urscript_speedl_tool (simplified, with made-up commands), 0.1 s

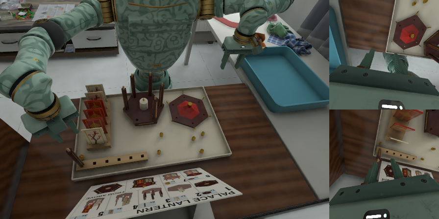R -253 486 254, 2 100 1, 77 -2 63, 36. L 307 471 589, 1 100 0, -99 1 -11, 52. Base. Camera 721, 6 80 59, 100 -7 0

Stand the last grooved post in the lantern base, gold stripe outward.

right: speedl(in_tool([-0.027, -0.050, 0.135, -0.03, 0.03, 0.20]), a=5)
right: rq_move(171)
left: speedl(in_tool([0.000, 0.000, 0.000, 0.00, 0.00, 0.00]), a=5)
left: rq_move(134)
set_base([0.000, 0.000, 0.00])
